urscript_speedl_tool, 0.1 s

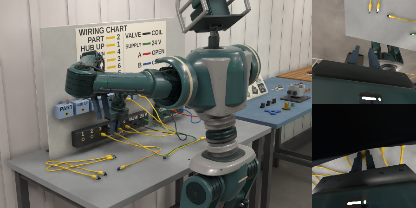R -205 647 1914, -19 97 17, 66 0 75, 13. L -199 445 1504, 20 96 -18, 68 0 74, 27. Base. Camera 723, 0 26 97, 100 1 0

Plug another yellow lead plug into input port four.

speedl(in_tool([0.026, -0.002, 0.009, 0.00, 0.00, 0.00]), a=5) # right
rq_move(254) # right
speedl(in_tool([0.000, 0.000, 0.000, 0.00, 0.00, 0.00]), a=5) # left
rq_move(191) # left
set_base([0.000, 0.000, 0.00])
